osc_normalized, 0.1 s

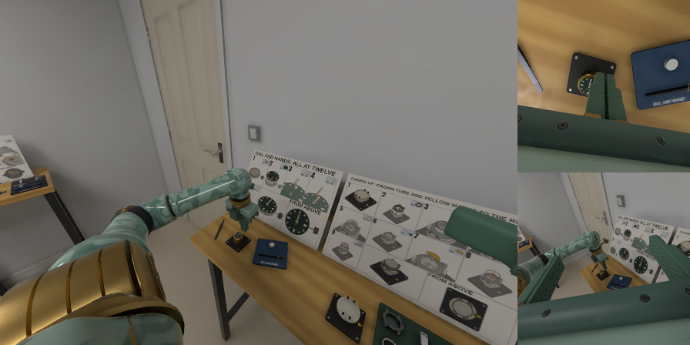R 334 30 1331, 31 95 -7, 95 -31 -2, 110. L 398 487 948, 11 3 -99, 25 -97 0, 1. Base. Camera 124 71 1408, 57 70 -43, 77 -64 0

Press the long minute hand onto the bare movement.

[0.000, 0.000, 0.000, 0.000, 0.000, 0.000, -1.00, -0.003, 0.013, -0.020, -0.008, 0.012, -0.010, 0.91, 0.000, 0.000, 0.000]
